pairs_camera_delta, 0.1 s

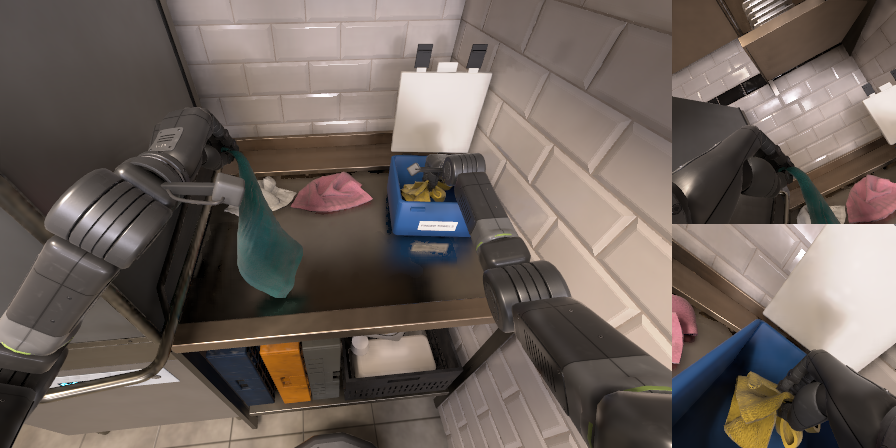R 269 -121 861, 1 47 88, 3 -88 47, 5, tips 7 31 124, 21 49 125, 0 53 128, -13 50 123, -27 49 109. L -168 -114 457, 15 -2 99, 9 100 1, 0, tips 13 -41 124, 22 -51 126, 2 -47 124, -12 -47 122, -27 -49 109. Base. Head -6 46. Camera 1476, 0 -70 -72

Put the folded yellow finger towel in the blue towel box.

R: position x=+0 y=+7 z=+2 rotation rx=-0.9 ry=+0.2 rz=-0.1 grip=-5 thumb thumb_x=+12 thumb_y=+41 thumb_z=-19 index index_x=-2 index_y=-21 index_z=-11 middle middle_x=+5 middle_y=-17 middle_z=-9 ring ring_x=+1 ring_y=-3 ring_z=-2 little little_x=+0 little_y=+0 little_z=+0 | L: position x=+0 y=+0 z=+0 thumb thumb_x=+7 thumb_y=-37 thumb_z=-20 index index_x=-3 index_y=+23 index_z=-12 middle middle_x=+2 middle_y=+8 middle_z=-4 ring ring_x=+0 ring_y=-1 ring_z=+0 little little_x=+0 little_y=+0 little_z=+0 | base forward=+0 left=+0 turn_left=+0.0 | head pan=+0.1 tilt=+0.0
